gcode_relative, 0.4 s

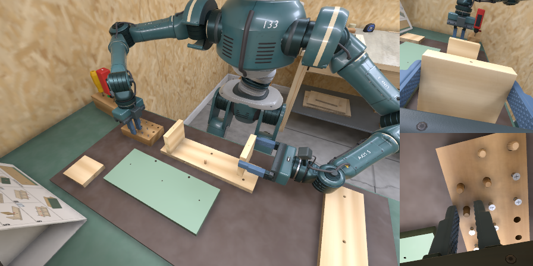R 410 -316 913, -1 -1 -100, -100 0 1, 20. L 380 125 989, 1 -100 -1, -100 -1 -1, 100. Base. Camera 773 186 1429, -62 -36 -70, -48 88 -2

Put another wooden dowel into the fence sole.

T1 G91 G1 X0.2 Y0.4 Z0.3 A0.0 B0.0 C0.0 S0.1
T2 G91 G1 X0.0 Y0.0 Z0.0 A0.0 B0.0 C0.0 S85.7
